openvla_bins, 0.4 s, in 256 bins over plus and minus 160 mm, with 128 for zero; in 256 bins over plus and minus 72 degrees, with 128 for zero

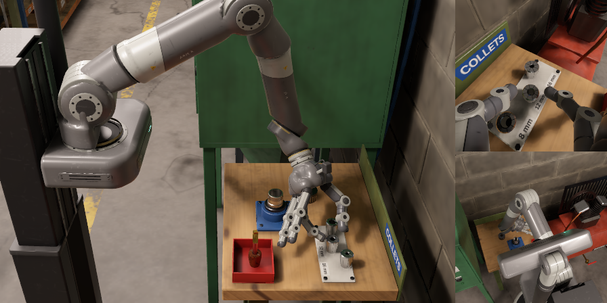R 256 192 1412, 36 91 -18, -88 27 -39, 44, tips 0 -35 176, 30 124 157, 0 32 178, -30 124 157. Camera 1028, 0 -83 -56

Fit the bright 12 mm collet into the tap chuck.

130 142 133 128 128 128 48 128 133 128 128 128 128 128 123 128 128 129 128
